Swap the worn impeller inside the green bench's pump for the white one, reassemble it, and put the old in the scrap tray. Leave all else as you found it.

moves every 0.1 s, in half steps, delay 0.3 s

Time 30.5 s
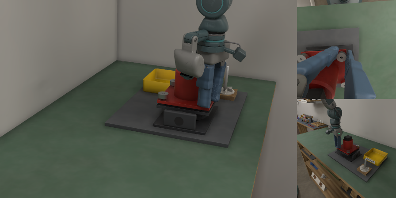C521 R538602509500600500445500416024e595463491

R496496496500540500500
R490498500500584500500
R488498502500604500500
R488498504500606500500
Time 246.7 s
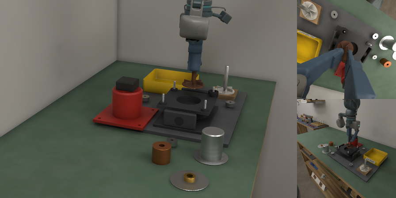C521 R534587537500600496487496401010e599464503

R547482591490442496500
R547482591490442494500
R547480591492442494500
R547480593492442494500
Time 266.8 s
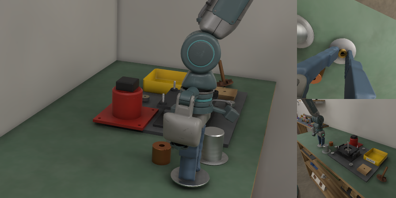C521 R523618449496599488468487406023e580475462

R504442504
R504432508
R504438524
R505450544
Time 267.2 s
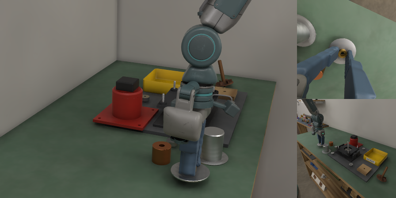C521 R523614449496599488468487406023e582473463

R507462566
R507466580
R509468592502500500500
R509466596
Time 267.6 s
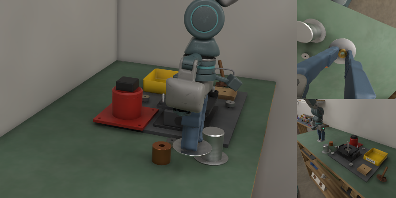C521 R524602454496599488468487406023e589466466

R508466598
R508466598
R508466600
R508466600
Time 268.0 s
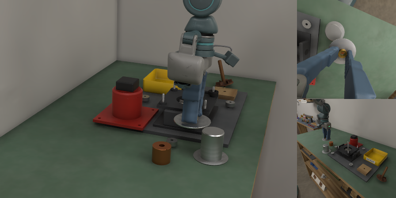C521 R525595473496599488468487406023e593462475

R508464598
R508466598
R508466598
R509468594
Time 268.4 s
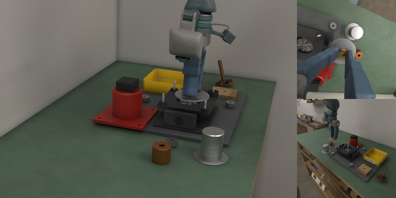C521 R526589494496599488468487406023e597460485

R507474582
R507484566
R505506548
R504528532
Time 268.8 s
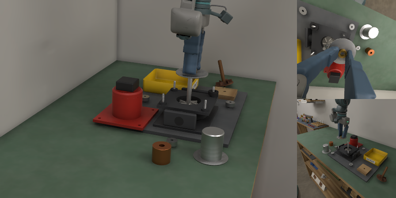C521 R528582515496599488468487406023e600459494

R502540516
R502540504
R502530498
R502520498
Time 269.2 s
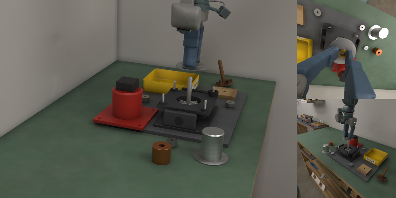C521 R529584526496599488468488406023e599462499

R502508498
hold
hold
hold
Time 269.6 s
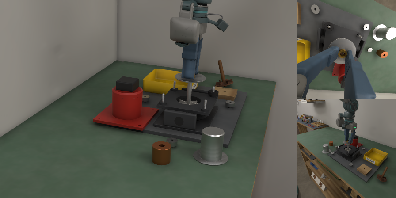C521 R528591527496599489468488406023e596465501

R502512500
R502530500
R502540500
R502540500
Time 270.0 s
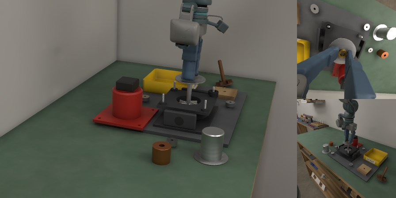C521 R528592527496599489468488406023e596465501

R504534500
R502528500
R502522500
R502518500
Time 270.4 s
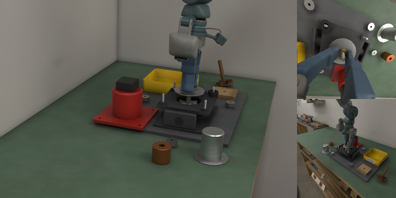C521 R529601527496599488468488406023e593469503

R502508500
hold
hold
R502498498500500500510
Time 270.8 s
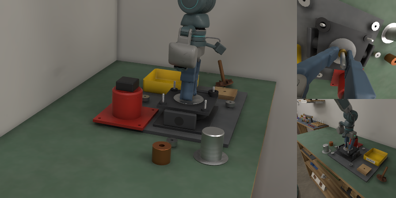C521 R528606527496599489468488406023e590472504

R502498498500500500505
hold
hold
hold
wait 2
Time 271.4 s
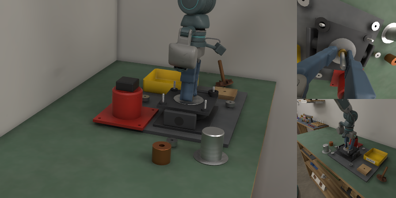C521 R528606527496599488468488406031e590472504

R502494496
R500492496
hold
R502496498
hold
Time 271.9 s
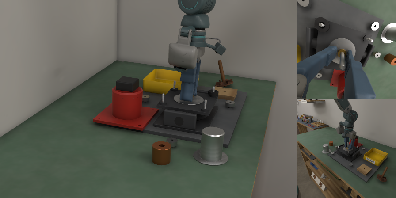C521 R528605526496599489468488406028e590472504

hold
R502480500
R502464500
R502454500
R502452500
R502452500
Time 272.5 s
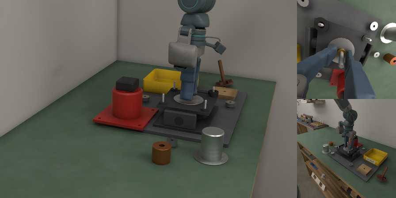C521 R528604526496599488468488406028e591471504

R504452500
R506450500
R510448504500500500508
R524462512
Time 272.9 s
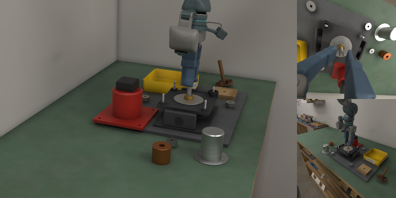C521 R528594526496599489468488406028e595466502

R542482519
R558498527498500500500
R568510531
R560526529
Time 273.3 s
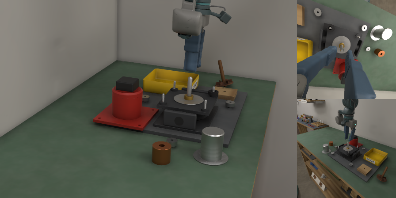C521 R530585527496599489468488406028e600462500

R544542521
R524548508
R510540502500500500500
R504522498
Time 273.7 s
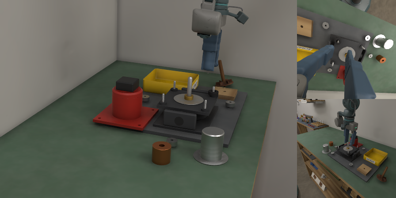C521 R543587533495599488468487406036e606459503

hold
hold
hold
R502510500
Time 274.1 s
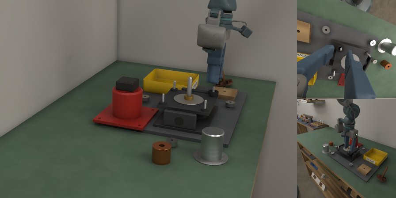C521 R546596535496599487468487406036e603462506

R502524500
R502532500
R502534500
R502528498
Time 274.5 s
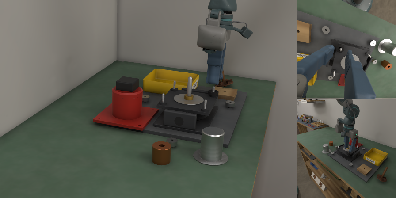C521 R546597534495599488468487406036e603463507

R502520498
R504510502
R504502506
hold
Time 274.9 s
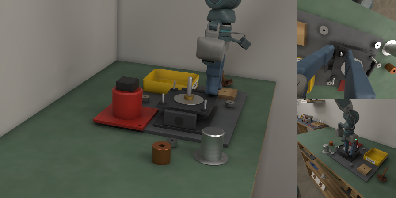C521 R546604535496599487468487406036e599466509

hold
R502498498500500500464
hold
hold
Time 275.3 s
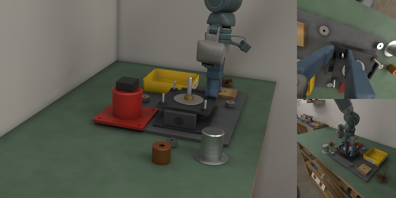C521 R546606535496599487468487406036e599467510

hold
hold
hold
hold
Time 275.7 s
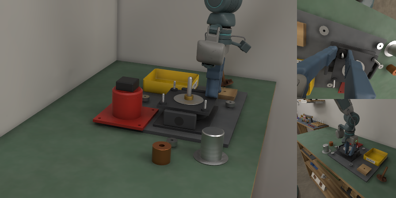C521 R546606535496599487468487406027e599467510

hold
R502490500
R502482500
R502474498
R502470498
R502472498
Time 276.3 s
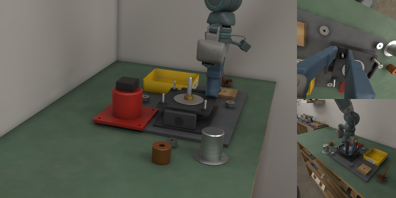C521 R546605535496599487468487406026e599467510

R502478500
R502486500
hold
hold
